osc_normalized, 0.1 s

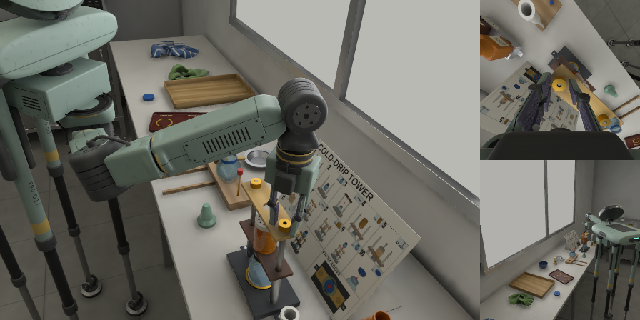R 788 -98 275, 0 0 -100, -100 4 0, 32. Base. Camera 903 -628 785, -31 76 -57, 92 40 4

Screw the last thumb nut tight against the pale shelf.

[0.000, 0.000, 0.000, 0.000, 0.001, 0.331, 0.46, 0.000, 0.000, 0.000]
